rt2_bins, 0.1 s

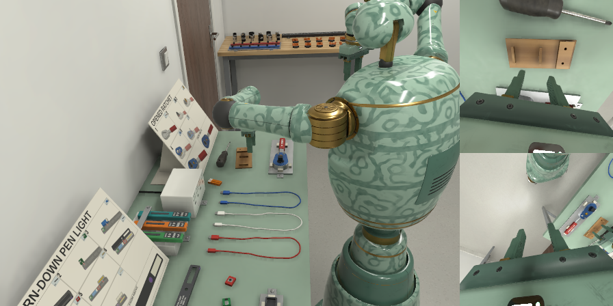R 310 -183 320, 0 0 -100, 0 100 0, 46. L 525 133 62, -1 0 -100, 62 -78 0, 46. Base. Camera -564 984 875, 71 -48 -52, -60 -80 -8

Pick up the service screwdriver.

0 128 128 128 128 128 128 149 135 134 128 128 127 163 149 128 128 128
